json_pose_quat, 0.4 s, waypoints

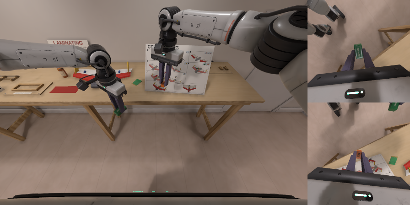R 581 -53 174, 0 0 -100, 58 82 0, 19. L 468 172 100, 0 -1 -100, 58 81 0, 30. Base. Head 0 49. Camera 148 0 505, 66 0 -75, 0 -100 0
{"right": {"position": [0.581, -0.053, 0.174], "rotation": [0.001, -0.303, -0.953, 0.000], "gripper": 0.019}, "left": {"position": [0.468, 0.172, 0.100], "rotation": [0.001, 0.305, 0.953, -0.002], "gripper": 0.030}, "base": [0.000, 0.000, 0.000], "head": [0.001, 0.849]}

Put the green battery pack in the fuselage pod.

{"right": {"rotation": [0.000, -0.303, -0.953, 0.000], "gripper": 0.000}, "left": {"rotation": [0.000, 0.304, 0.953, -0.002], "gripper": 0.000}, "base": [0.120, 0.011, 0.185], "head": [-0.001, 0.848]}
